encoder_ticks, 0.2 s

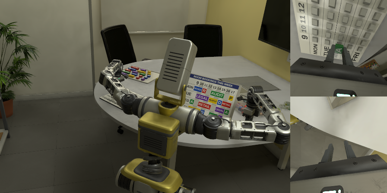R joints 106 78 -90 114 -80 103 -39, 361 -358 112, 0 0 -100, 97 -25 0, 35. L joints 109 62 -119 48 -75 88 -122, 470 578 53, -1 0 -100, -97 26 0, 23. Torso joints 225. Base. Camera -1056 -411 896, 81 40 -44, 46 -89 4
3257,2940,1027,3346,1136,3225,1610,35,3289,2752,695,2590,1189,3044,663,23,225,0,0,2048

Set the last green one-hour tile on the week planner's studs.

3257,2940,1027,3346,1136,3225,1610,35,3286,2749,696,2587,1191,3042,662,0,225,0,0,2048
